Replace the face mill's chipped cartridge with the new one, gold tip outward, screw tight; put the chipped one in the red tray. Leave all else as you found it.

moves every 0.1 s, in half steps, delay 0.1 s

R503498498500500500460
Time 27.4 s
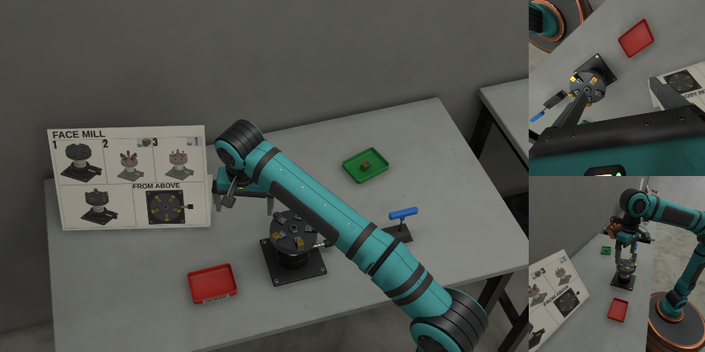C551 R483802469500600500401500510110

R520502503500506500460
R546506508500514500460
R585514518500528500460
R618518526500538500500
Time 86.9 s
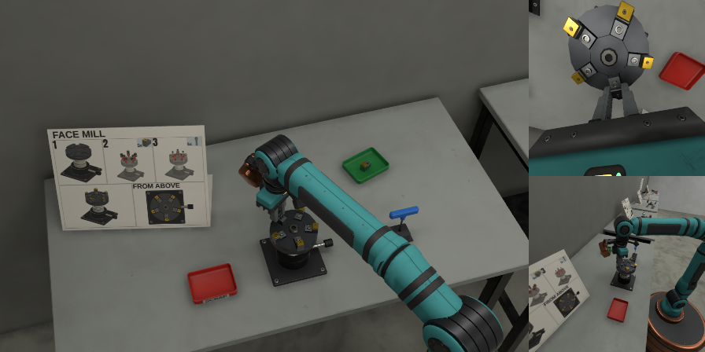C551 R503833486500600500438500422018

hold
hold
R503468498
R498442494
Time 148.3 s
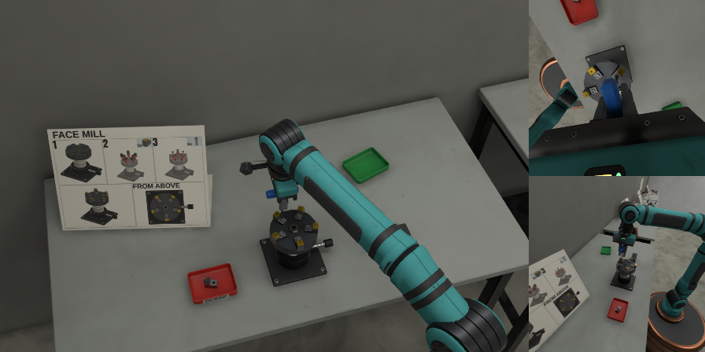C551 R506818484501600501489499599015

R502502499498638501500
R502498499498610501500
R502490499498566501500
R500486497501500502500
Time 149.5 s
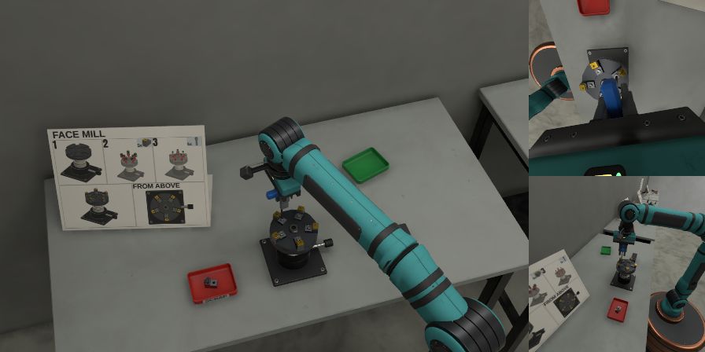C551 R505816484500600500449500586015

R502498499500362500500
R500498497500362500500
R502498496500362500500
R502496496500362500500
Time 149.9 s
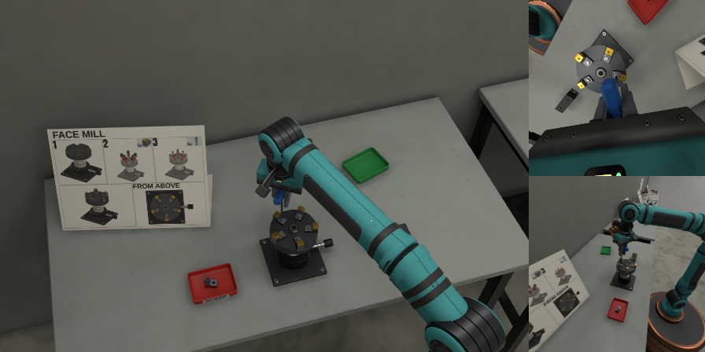C551 R505816484500600500402500522015

R503496498501362502500
R503496498498362501500
R503498498498362501500
R503498498498362501500
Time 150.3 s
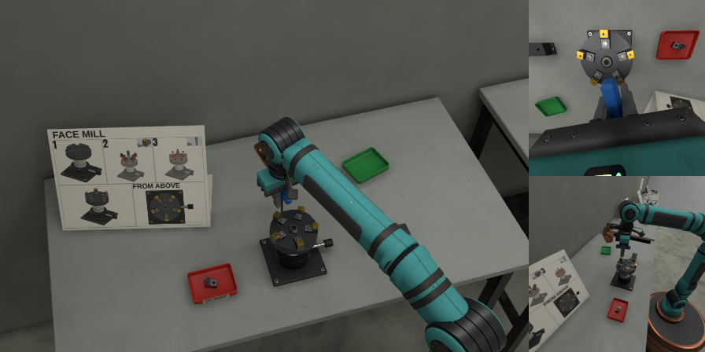C551 R505816484500600500423500436015

R502498496501362502500
R502496496500364503500
R502496496500364500500
R503496498500362500500
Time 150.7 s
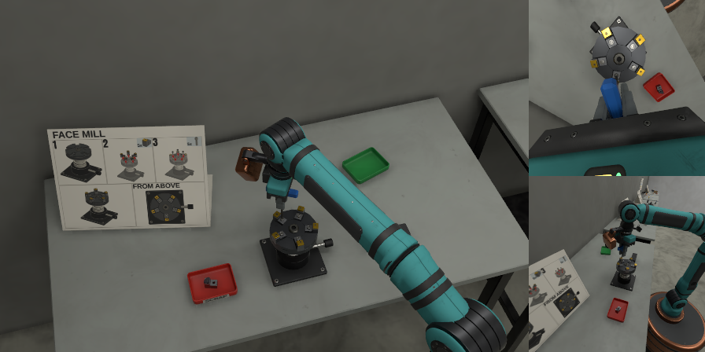C551 R505816484500600500482500402015

R502498499500362500500
R503498498498362501500
R502498499498362501500
R502496499500362500500
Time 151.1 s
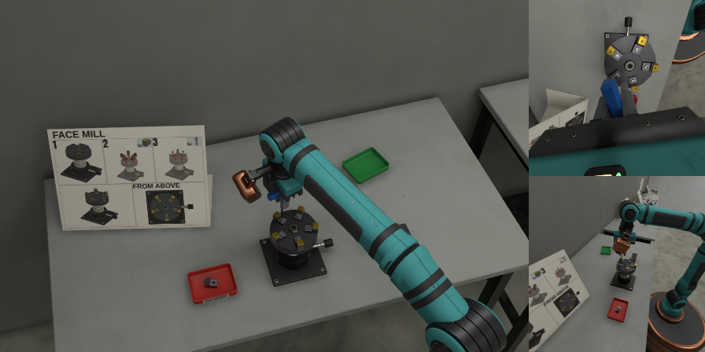C551 R506816484500600500559500419015

R502496499500362500500
R503496498500376500500
R503498498500416500500
R503498498500458500500
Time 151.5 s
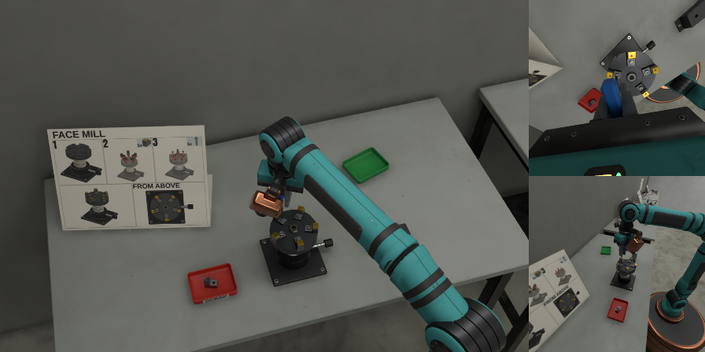C551 R506816484500600500599500483015

hold
hold
hold
R502504499
R502512499500506500500
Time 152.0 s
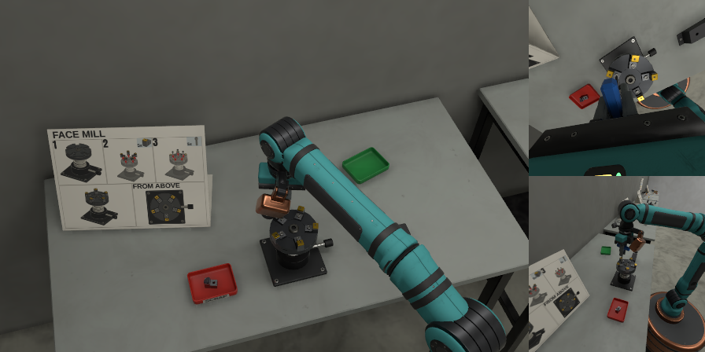C551 R506816484500600500600500494015

R502512499500546500500
R500506497500590500500
R500502497500626500500
R500502497500638500500
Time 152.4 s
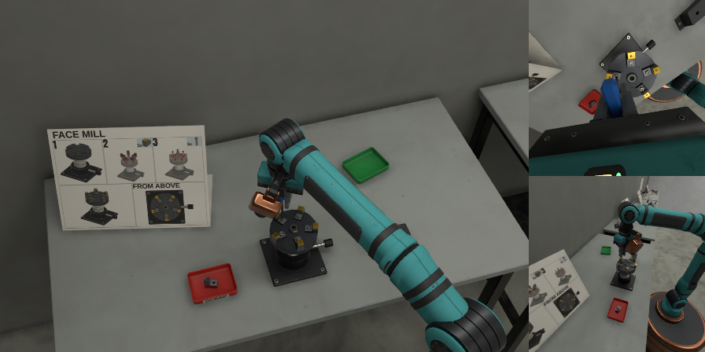C551 R506818484500600500594500465015

R500502497500642500500
R500502497501644502500
R500502497501644502500
R500502497501644502500
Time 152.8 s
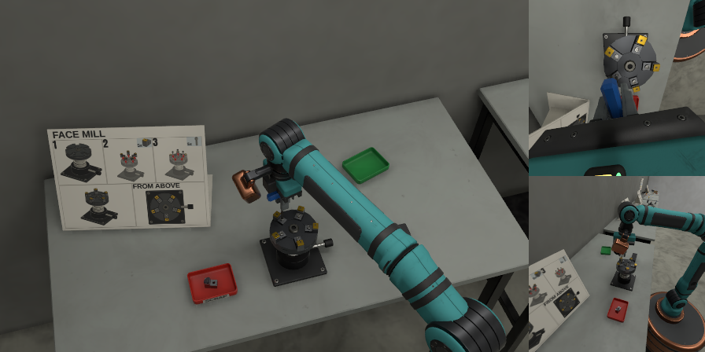C551 R506818484500600499537499407015

R500502497500644500500
R500502497500644500500
R500502497500644500500
R500502497500642500500
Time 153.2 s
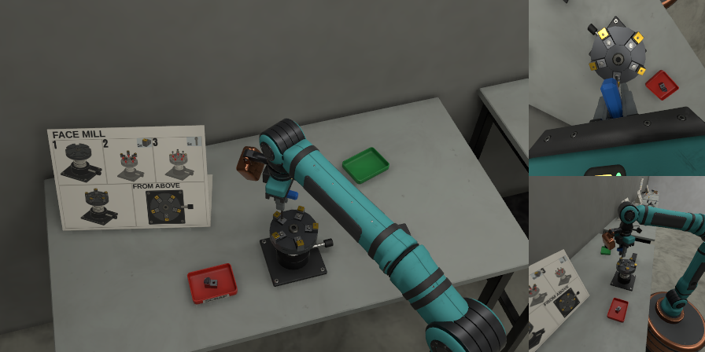C551 R506818484500600500447500415015

R500502497500642500500
R500502497500642500500
R500502497502644499500
R500502497500644500500
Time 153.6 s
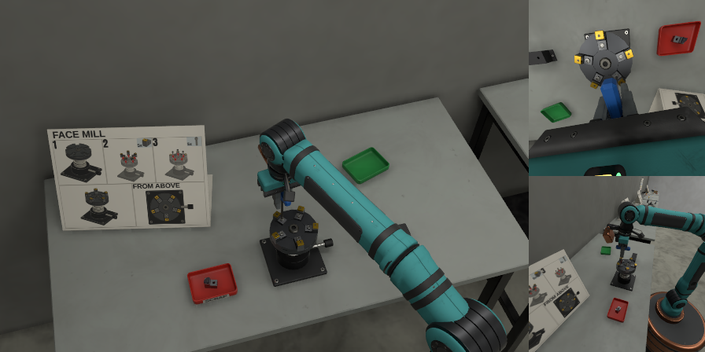C551 R505818484500600500404500471015

R500502500500644500500
R502502499500644500500
R502502499500644500500
R502502499500642500500
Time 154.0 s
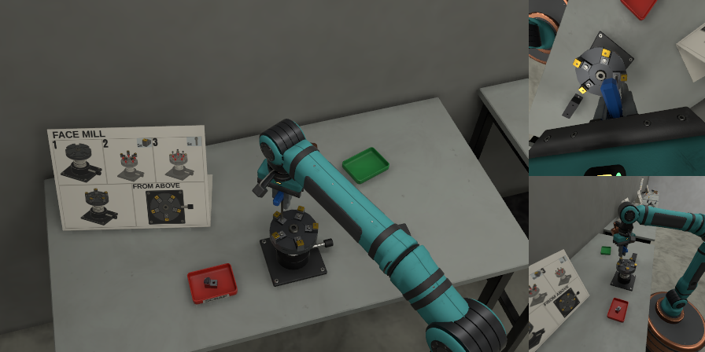C551 R506818484500600500415500552015

R502502499500636500500
R502502499500626500500
R502502499500610500500
R502502499500594500500
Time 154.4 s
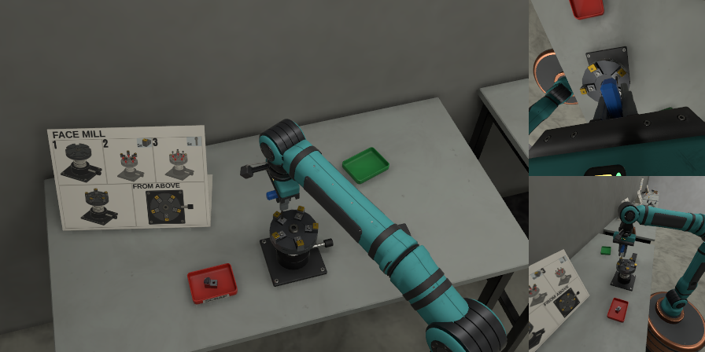C551 R506818484500600500475500597015

R502502499500576500500
R502502499500558500500
R502502499500538500500
hold
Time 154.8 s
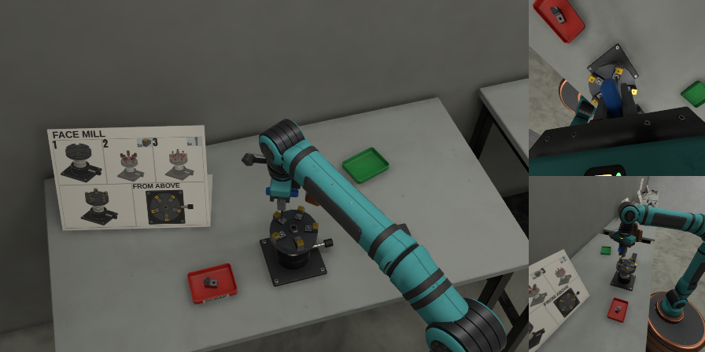C551 R506818484500600500515500599015

hold
hold
hold
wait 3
R502502499500486500500
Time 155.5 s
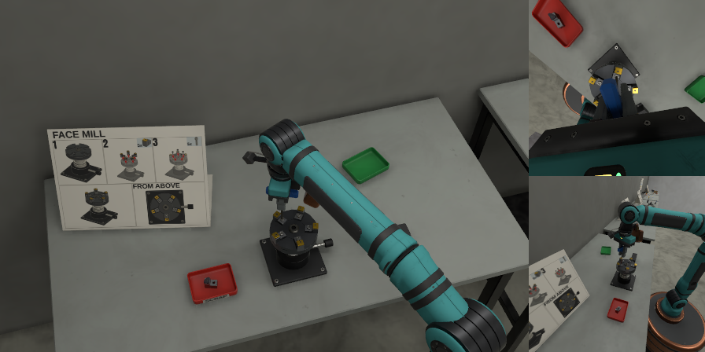C551 R506818484500600500519500598015

R502498499500472500500
R502488499500470500500
R502474499
R512452499501492502500
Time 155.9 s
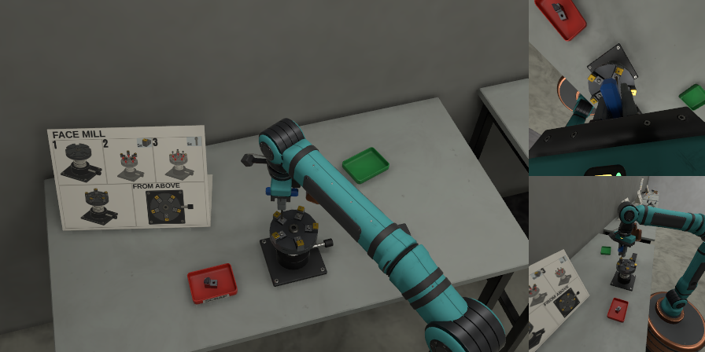C551 R506817484501600500507500600015

R526438501501496502500
R564444504500492500500
R603464509500488500500
R637484514500486500500
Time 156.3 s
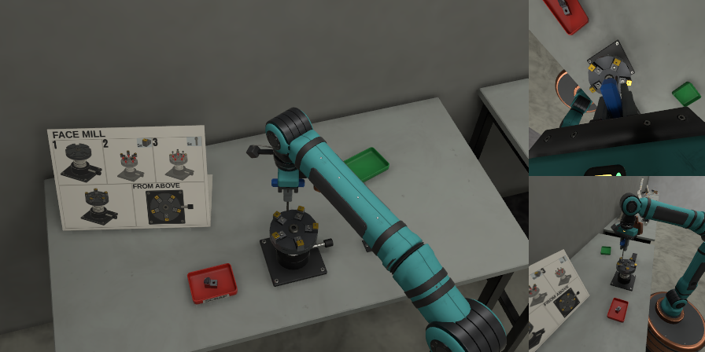C551 R514808485500600500501500600015

R655496515500484500500
R659512514502484499500
R658526515502482499500
R655546515502484499500
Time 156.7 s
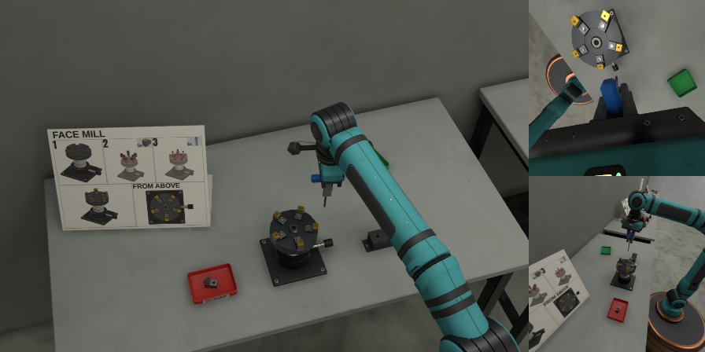C551 R536809488499600500493500600015

R651562516500484497500
R648572515500484497500
R644576513502484496500
R638574513503486498500
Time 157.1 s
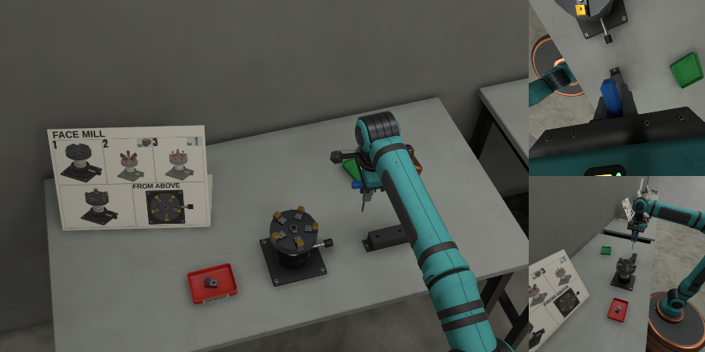C551 R561819490499600499483501599015

R630572511503486498500
R611570510502488499500
R587568509500490497500
R555560506
